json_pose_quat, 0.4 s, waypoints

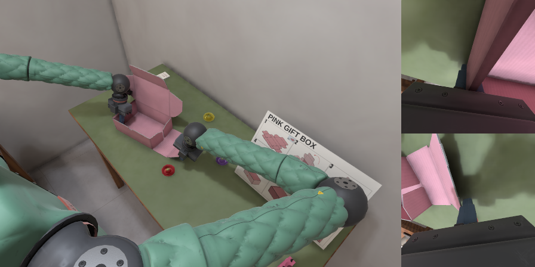R 611 -4 36, 1 35 -94, -5 -94 -35, 0. L 638 378 20, -32 2 -95, -6 -100 -1, 9. Base. Camera 90 -420 959, 55 34 -76, 51 -86 -2
{"right": {"position": [0.611, -0.004, 0.036], "rotation": [0.176, -0.984, 0.023, -0.002], "gripper": 0.000}, "left": {"position": [0.638, 0.378, 0.020], "rotation": [0.007, -0.986, 0.028, 0.162], "gripper": 0.009}, "base": [0.000, 0.000, 0.000]}

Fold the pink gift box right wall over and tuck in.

{"right": {"position": [0.613, 0.033, 0.055], "rotation": [0.251, -0.968, 0.024, -0.006]}, "left": {"position": [0.637, 0.377, 0.019], "rotation": [0.007, -0.985, 0.027, 0.170], "gripper": 0.004}}
